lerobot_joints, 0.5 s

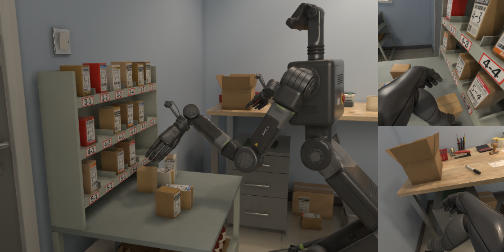R joints 10 41 2 134 -3 -100 114, 449 -423 961, 76 0 -65, 0 -100 0, 75, tips 15 2 125, 21 92 125, 4 92 125, -13 92 121, -28 94 108. L joints 28 10 -3 100 143 98 -72, 540 401 864, 61 19 -77, 30 -95 0, 76, tips 15 -1 124, 21 -92 125, 4 -92 125, -12 -93 122, -28 -94 108. Torso joints 264. Base. Camera -279 1475 1237, 51 -84 -19, -86 -52 -1
{"right_j1.pos": 10.0, "right_j2.pos": 40.7, "right_j3.pos": 2.2, "right_j4.pos": 133.7, "right_j5.pos": -3.4, "right_j6.pos": -99.9, "right_j7.pos": 114.2, "right_grip.pos": 78, "right_thumb_x.pos": 15.1, "right_thumb_y.pos": 1.6, "right_thumb_z.pos": 124.7, "right_index_x.pos": 20.9, "right_index_y.pos": 91.8, "right_index_z.pos": 125.5, "right_middle_x.pos": 4.3, "right_middle_y.pos": 91.9, "right_middle_z.pos": 125.0, "right_ring_x.pos": -12.8, "right_ring_y.pos": 92.3, "right_ring_z.pos": 121.5, "right_little_x.pos": -28.0, "right_little_y.pos": 93.7, "right_little_z.pos": 107.6, "left_j1.pos": 27.8, "left_j2.pos": 10.4, "left_j3.pos": -2.6, "left_j4.pos": 99.7, "left_j5.pos": 143.4, "left_j6.pos": 97.9, "left_j7.pos": -71.9, "left_grip.pos": 79, "left_thumb_x.pos": 15.0, "left_thumb_y.pos": -1.2, "left_thumb_z.pos": 124.4, "left_index_x.pos": 20.8, "left_index_y.pos": -92.3, "left_index_z.pos": 125.4, "left_middle_x.pos": 3.7, "left_middle_y.pos": -92.0, "left_middle_z.pos": 125.3, "left_ring_x.pos": -12.4, "left_ring_y.pos": -92.5, "left_ring_z.pos": 121.9, "left_little_x.pos": -27.7, "left_little_y.pos": -93.8, "left_little_z.pos": 107.5, "t1.pos": 264.3, "forward.pos": 0.0, "left.pos": 0.0, "turn_left.pos": 0.0}

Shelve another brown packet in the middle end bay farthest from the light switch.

{"right_j1.pos": 10.0, "right_j2.pos": 40.7, "right_j3.pos": 2.2, "right_j4.pos": 133.7, "right_j5.pos": -3.4, "right_j6.pos": -100.0, "right_j7.pos": 114.2, "right_grip.pos": 79, "right_thumb_x.pos": 15.2, "right_thumb_y.pos": 0.9, "right_thumb_z.pos": 124.6, "right_index_x.pos": 20.8, "right_index_y.pos": 91.9, "right_index_z.pos": 125.5, "right_middle_x.pos": 4.3, "right_middle_y.pos": 92.0, "right_middle_z.pos": 125.1, "right_ring_x.pos": -12.7, "right_ring_y.pos": 92.7, "right_ring_z.pos": 121.4, "right_little_x.pos": -27.7, "right_little_y.pos": 94.1, "right_little_z.pos": 107.3, "left_j1.pos": 25.5, "left_j2.pos": 10.0, "left_j3.pos": -2.4, "left_j4.pos": 96.9, "left_j5.pos": 143.2, "left_j6.pos": 93.9, "left_j7.pos": -68.8, "left_grip.pos": 79, "left_thumb_x.pos": 14.6, "left_thumb_y.pos": -0.8, "left_thumb_z.pos": 124.4, "left_index_x.pos": 20.8, "left_index_y.pos": -92.5, "left_index_z.pos": 125.3, "left_middle_x.pos": 3.7, "left_middle_y.pos": -92.0, "left_middle_z.pos": 125.3, "left_ring_x.pos": -12.4, "left_ring_y.pos": -92.5, "left_ring_z.pos": 121.8, "left_little_x.pos": -27.6, "left_little_y.pos": -93.6, "left_little_z.pos": 107.6, "t1.pos": 264.3, "forward.pos": 0.2, "left.pos": -0.3, "turn_left.pos": 0.0}
